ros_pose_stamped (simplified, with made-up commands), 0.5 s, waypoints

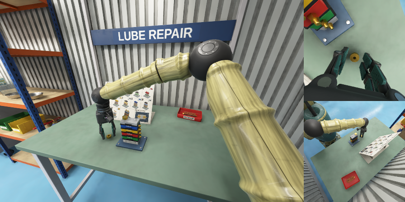R 630 240 36, -1 0 -100, -42 91 1, 44. Base. Camera 143 -3 435, 93 -2 -38, -3 -100 0
pose: {position: {x: 0.6303, y: 0.2398, z: 0.0361}, orientation: {x: 0.215, y: -0.977, z: -0.002, w: 0.004}}
gripper: {position: 0.0439}
base: {forward: 0.0000, left: 0.0000, turn_left: 0.000}

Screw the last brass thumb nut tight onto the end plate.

pose: {position: {x: 0.6299, y: 0.2400, z: 0.0234}, orientation: {x: 0.215, y: -0.977, z: -0.002, w: 0.004}}
base: {forward: 0.0000, left: 0.0001, turn_left: 0.000}
